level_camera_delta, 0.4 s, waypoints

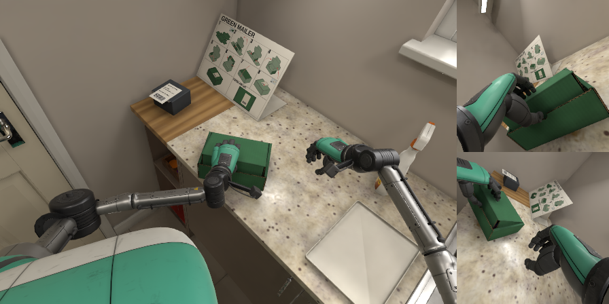R 286 625 500, -7 99 15, -36 -17 92, 26, tips 15 26 124, 21 66 125, 4 67 126, -13 67 122, -27 70 109. L 51 691 562, 11 83 55, -17 56 -81, 48, tips 15 -14 124, 21 -77 126, 4 -77 125, -12 -74 121, -28 -72 109. Base. Camera 1708, 4 76 65, 100 -5 0

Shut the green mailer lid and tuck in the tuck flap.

R500500500500500500501t501500500i500499500m500500499r500501500l500500500 L496504488483501503505t500504500i500497500m500499500r500497500l500497500 B500500500
